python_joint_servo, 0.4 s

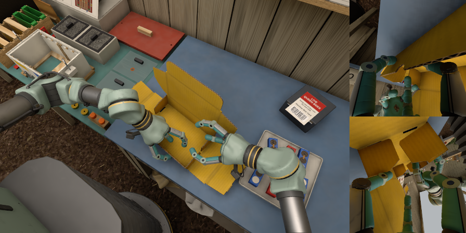R joints 56 50 -66 87 -66 70 44, 496 -133 906, -4 91 -41, -61 30 74, 74, tips 0 -45 147, 39 23 147, -39 22 147. L joints 58 21 -71 112 -146 88 120, 442 -65 852, 14 -51 -85, 47 78 -40, 55, tips 0 35 147, 32 -17 147, -30 -17 147. Torso joints 344. Base. Camera 265 -237 1524, 35 31 -88, 58 -81 -5
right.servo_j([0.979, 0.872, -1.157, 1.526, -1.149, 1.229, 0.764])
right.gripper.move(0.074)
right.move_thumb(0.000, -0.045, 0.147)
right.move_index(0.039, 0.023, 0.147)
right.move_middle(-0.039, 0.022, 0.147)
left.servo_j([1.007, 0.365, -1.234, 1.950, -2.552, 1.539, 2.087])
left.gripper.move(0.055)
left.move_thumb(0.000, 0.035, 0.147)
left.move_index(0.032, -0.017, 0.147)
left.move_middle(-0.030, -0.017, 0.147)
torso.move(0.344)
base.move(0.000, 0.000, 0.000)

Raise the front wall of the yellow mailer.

right.servo_j([0.969, 0.859, -1.165, 1.498, -1.146, 1.244, 0.750])
right.gripper.move(0.085)
right.move_thumb(0.000, -0.062, 0.147)
right.move_middle(-0.039, 0.023, 0.147)
left.servo_j([1.008, 0.358, -1.222, 1.924, -2.543, 1.526, 2.077])
left.gripper.move(0.039)
left.move_thumb(0.000, 0.036, 0.147)
left.move_index(0.021, -0.017, 0.145)
left.move_middle(-0.031, -0.017, 0.147)
